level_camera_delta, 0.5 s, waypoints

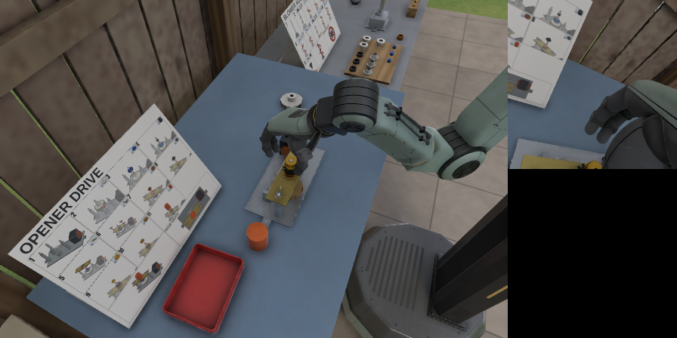R 48 586 481, -2 100 0, -66 -1 75, 63, tips 20 15 148, 31 97 150, 8 97 150, -14 48 79. Camera 778, -3 79 61, 100 4 0

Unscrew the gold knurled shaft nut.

R517510530501513499499t500500500i500500500m500500500r500500500
